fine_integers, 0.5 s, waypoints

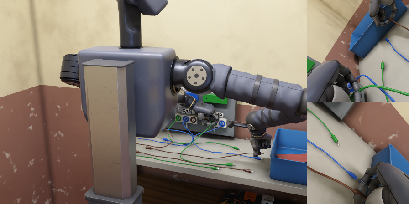R 404 -402 48, 2 -9 -100, 100 -9 3, 0, tips 19 36 106, 19 56 107, 6 45 62, -10 43 56, -22 42 51. L 593 -178 89, 24 -34 -91, 5 94 -34, 0, tips 18 -38 106, 19 -52 108, 6 -43 66, -10 -40 59, -21 -39 54. Base. Camera -971 -456 673, 90 34 -28, 35 -94 -2
40373,-40205,4813,22637,20605,-739,0,1856,3609,10564,1899,5596,10678,633,4517,6222,-1040,4317,5600,-2196,4170,5114,59265,-17829,8899,164,28460,-5072,0,1758,-3840,10587,1922,-5160,10784,633,-4318,6625,-965,-4026,5883,-2107,-3938,5375,0,0,0

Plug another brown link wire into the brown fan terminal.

40386,-40158,4863,22637,20604,-738,50,1999,5614,9384,2363,3562,8939,635,4519,6213,-1077,4276,5544,-2138,4124,5151,60780,-17536,8835,167,28446,-5069,15,2150,-6082,9006,2458,-3104,9029,635,-4420,6277,-973,-4085,5760,-2134,-4117,5076,13,0,4
